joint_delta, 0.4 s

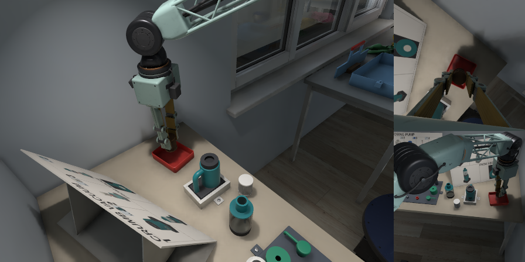R joints 43 69 42 0 68 -162, 820 -737 97, 0 0 -100, -87 -49 0, 39. Torso joints 150. Camera 1076 -194 608, -43 -64 -64, -79 61 -8

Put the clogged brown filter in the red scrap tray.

R500516503500482500489
